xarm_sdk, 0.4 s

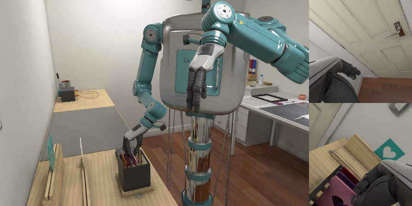R 305 -226 150, 5 -7 -100, 70 -71 8, 0, tips 15 40 124, 21 53 125, 4 54 125. L 526 108 489, 0 0 -100, -100 0 0, 96, tips 15 12 123, 21 -106 124, 4 -106 125. Base. Camera 1050 232 635, -87 -41 -28, -42 91 -1
right.set_servo_cartesian([305.1, -225.7, 149.8, 175.3, 0.5, 44.6])
right.set_gripper_position(0)
right.move_thumb(14.8, 39.5, 124.0)
right.move_index(21.2, 53.0, 125.5)
right.move_middle(4.1, 53.7, 125.2)
left.set_servo_cartesian([525.9, 108.0, 489.1, 180.0, 0.0, -89.9])
left.set_gripper_position(850)
left.move_thumb(15.1, 11.9, 123.1)
left.move_index(21.2, -105.6, 124.3)
left.move_middle(4.1, -106.2, 125.3)
base.move(0.0, 0.0, 0.0)

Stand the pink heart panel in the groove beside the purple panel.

right.set_servo_cartesian([301.8, -222.6, 153.9, 175.3, 0.5, 44.6])
right.set_gripper_position(42)
right.move_thumb(14.8, 36.9, 124.2)
right.move_index(21.0, 55.8, 125.6)
right.move_middle(4.2, 57.5, 125.4)
left.set_servo_cartesian([525.7, 107.8, 488.8, 180.0, 0.0, -89.9])
base.move(-0.3, -0.1, 0.0)
